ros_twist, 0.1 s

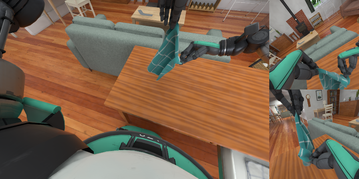R 487 -101 963, -45 59 -67, 75 65 7, 0, tips 14 43 124, 23 48 125, 5 47 125, -12 47 122, -27 49 109. L 501 -17 1111, 12 -11 -99, -99 7 -13, 0, tips 14 -40 126, 21 -52 126, 4 -51 126, -13 -47 121, -27 -49 110. Base. Head 15 54. Camera 123 19 1276, 46 15 -87, 26 -97 -3

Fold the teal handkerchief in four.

right_twist: {linear: {x: 0.000, y: 0.000, z: 0.000}, angular: {x: 0.00, y: 0.00, z: 0.00}}
right_gripper: {position: 0.000}
right_thumb: {thumb_x: -0.002, thumb_y: -0.047, thumb_z: 0.017}
right_index: {index_x: 0.004, index_y: 0.032, index_z: 0.012}
right_middle: {middle_x: 0.003, middle_y: 0.024, middle_z: 0.003}
right_ring: {ring_x: -0.006, ring_y: 0.015, ring_z: 0.001}
right_little: {little_x: -0.005, little_y: 0.012, little_z: 0.006}
left_twist: {linear: {x: 0.000, y: 0.000, z: 0.000}, angular: {x: 0.00, y: 0.00, z: 0.00}}
left_gripper: {position: 0.000}
left_thumb: {thumb_x: 0.000, thumb_y: 0.000, thumb_z: 0.000}
left_index: {index_x: 0.000, index_y: 0.000, index_z: 0.000}
left_middle: {middle_x: 0.000, middle_y: 0.000, middle_z: 0.000}
left_ring: {ring_x: 0.000, ring_y: 0.000, ring_z: 0.000}
left_little: {little_x: 0.000, little_y: 0.000, little_z: 0.000}
cmd_vel: {linear: {x: 0.000, y: 0.000}, angular: {z: 0.00}}
head: {pan: 0.00, tilt: 0.00}
